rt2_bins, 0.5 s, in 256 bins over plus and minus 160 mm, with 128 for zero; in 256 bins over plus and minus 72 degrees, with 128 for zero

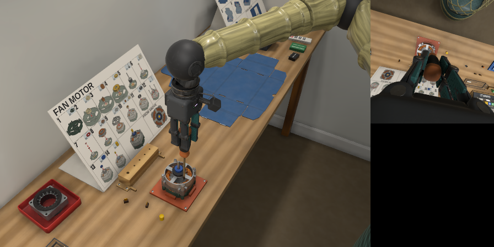R 606 -258 262, 0 0 -100, 5 100 0, 27. Camera 277 323 921, 36 -64 -68, -87 -50 0

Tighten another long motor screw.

0 127 112 128 128 128 223 254
